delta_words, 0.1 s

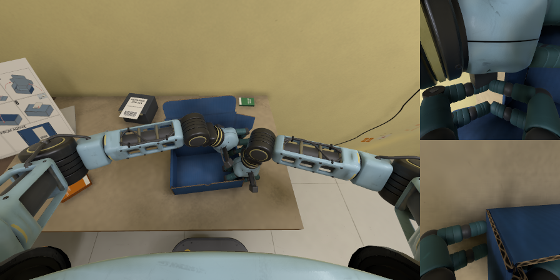R 100 602 240, -14 99 -1, -98 -15 -11, 5, tips 19 -10 105, 19 12 105, -19 12 106, -19 -9 105. L 111 510 319, 68 70 23, -70 71 -7, 0, tips 19 5 109, 19 -8 109, -19 -6 109, -19 7 109. Base. Head 0 56. Camera 602, 0 83 56, 100 0 0

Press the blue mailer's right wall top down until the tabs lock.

R right 0 close 5t500503499i500495497m500492495r500507496 L right 0t500499499i500501499m500501499r500499499 B500500500
